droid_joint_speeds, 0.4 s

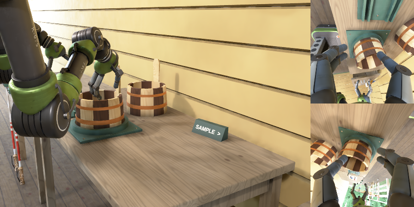R joints -51 11 109 -17 -64 -139, 442 217 215, 14 40 -91, -94 -25 -25, 70, tips 0 -44 146, 12 42 147, -12 43 146. L joints 66 21 94 57 -100 139, 394 595 211, 20 -36 -91, 98 1 21, 70, tips 0 44 145, 12 -43 147, -12 -43 147. Torso joints 685. Base. Camera 15 -840 481, 49 83 -27, 86 -51 0

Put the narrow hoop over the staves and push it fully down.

[0.00, -0.02, 0.02, -0.01, 0.03, 0.01, 0.45, 0.000, 0.000, 0.000, 0.000, 0.000, 0.000, 0.000, 0.000, 0.000, 0.01, 0.00, 0.01, 0.01, -0.02, 0.01, 0.44, 0.000, 0.000, 0.000, 0.000, 0.000, 0.000, 0.000, 0.000, 0.000, 0.000, 0.000, 0.000, 0.000]
